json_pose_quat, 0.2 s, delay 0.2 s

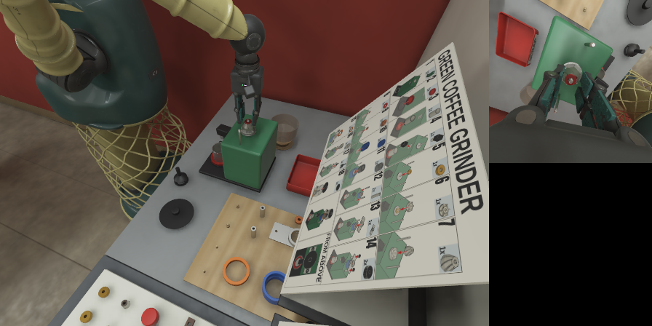R 649 -142 1014, 1 0 -100, -99 -15 -1, 31. Camera 879 -715 1491, -26 61 -75, 93 37 -2
{"arm": {"position": [0.649, -0.142, 1.014], "rotation": [0.002, -0.757, 0.653, -0.003], "gripper": 0.031}}

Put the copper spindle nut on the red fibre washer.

{"arm": {"position": [0.688, -0.160, 1.039], "rotation": [-0.018, -0.768, 0.639, -0.031]}}
